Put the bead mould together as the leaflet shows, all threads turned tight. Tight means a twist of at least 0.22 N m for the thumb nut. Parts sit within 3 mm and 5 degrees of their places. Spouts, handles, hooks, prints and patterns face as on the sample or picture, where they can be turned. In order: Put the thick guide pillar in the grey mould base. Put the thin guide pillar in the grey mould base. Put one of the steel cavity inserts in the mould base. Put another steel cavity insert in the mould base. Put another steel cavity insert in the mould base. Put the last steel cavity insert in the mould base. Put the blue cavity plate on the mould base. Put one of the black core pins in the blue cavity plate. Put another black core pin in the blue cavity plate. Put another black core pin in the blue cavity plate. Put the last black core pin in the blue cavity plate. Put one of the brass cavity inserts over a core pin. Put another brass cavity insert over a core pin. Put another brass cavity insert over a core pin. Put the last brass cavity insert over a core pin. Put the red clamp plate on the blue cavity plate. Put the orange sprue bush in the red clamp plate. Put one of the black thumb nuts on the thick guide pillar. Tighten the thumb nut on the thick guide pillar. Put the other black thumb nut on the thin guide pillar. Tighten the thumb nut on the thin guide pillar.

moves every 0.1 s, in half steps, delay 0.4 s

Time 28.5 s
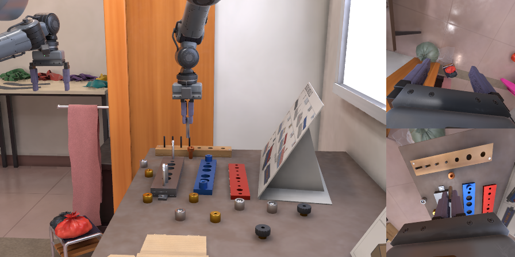C515 R494582589501600500600499494011e507475527 L379557603500600500400500495094e326531536

R489560483
R496574495
R498562499
R500538500
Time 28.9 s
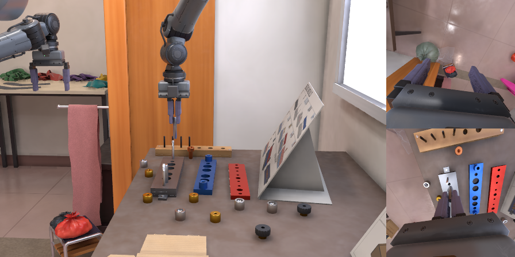C515 R484581572501600500600499494011e510471518 L379557603500600500400500495094e326531536

R502516501
hold
hold
hold
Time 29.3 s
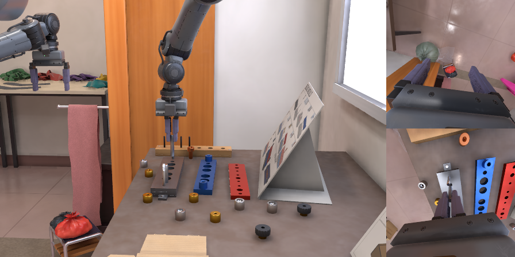C515 R483594571500600499600500494011e509476521 L379557603500600500400500495094e326531536

R500502500
R500504500
R500508500
R500510500
R500510500
R499508502
